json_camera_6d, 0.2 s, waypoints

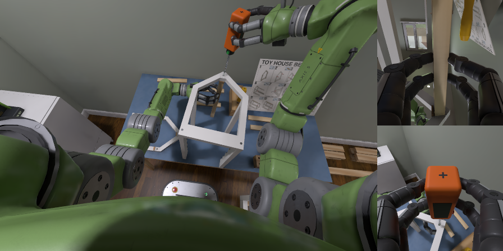R 147 -293 450, -67 -34 65, 64 -71 29, 34, tips 19 -22 144, 18 28 147, -18 27 146, -18 -23 143. L 139 -155 745, 99 14 -6, 15 -89 43, 15, tips 18 16 145, 18 -15 145, -18 -15 145, -18 16 146. Base. Camera 813, 0 -44 -90
{"right": {"position": [0.147, -0.293, 0.450], "rotation": [-0.360, -0.620, -0.697, 0.645, -0.705, 0.294], "gripper": 0.034, "thumb": [0.019, -0.022, 0.144], "index": [0.018, 0.028, 0.147], "middle": [-0.018, 0.027, 0.146], "ring": [-0.018, -0.023, 0.143]}, "left": {"position": [0.139, -0.155, 0.745], "rotation": [-0.006, 0.431, 0.902, 0.149, -0.892, 0.427], "gripper": 0.015, "thumb": [0.018, 0.016, 0.145], "index": [0.018, -0.015, 0.145], "middle": [-0.018, -0.015, 0.145], "ring": [-0.018, 0.016, 0.146]}, "base": [0.000, 0.000, 0.000]}

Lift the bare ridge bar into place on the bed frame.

{"right": {"position": [0.148, -0.292, 0.460], "rotation": [-0.359, -0.633, -0.686, 0.651, -0.697, 0.302], "gripper": 0.019, "thumb": [0.019, 0.014, 0.124], "index": [0.018, -0.028, 0.108], "middle": [-0.018, -0.028, 0.109], "ring": [-0.018, 0.025, 0.114]}, "left": {"position": [0.139, -0.155, 0.746], "rotation": [-0.006, 0.432, 0.902, 0.141, -0.892, 0.429], "gripper": 0.000, "thumb": [0.018, -0.019, 0.123], "index": [0.017, 0.036, 0.098], "middle": [-0.019, 0.035, 0.101], "ring": [-0.019, -0.033, 0.110]}, "base": [0.000, 0.000, 0.000]}
